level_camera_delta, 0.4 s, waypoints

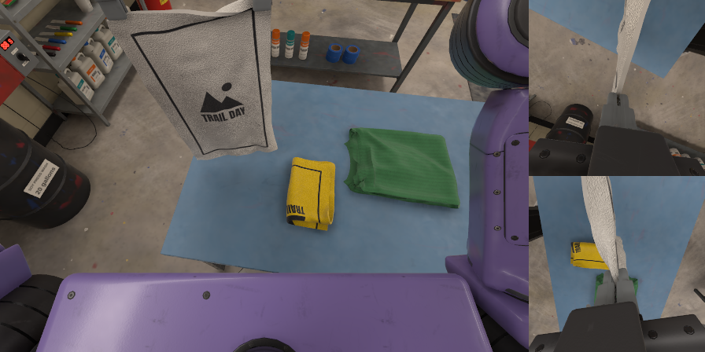R -5 204 426, 0 100 0, -13 0 99, 6. L -232 201 394, 1 100 0, 14 0 -99, 3. Base. Head 0 63. Camera 1537, 0 89 45, 100 0 0

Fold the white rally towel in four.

R508500500500501500501 L507499503500501500498 B500500511
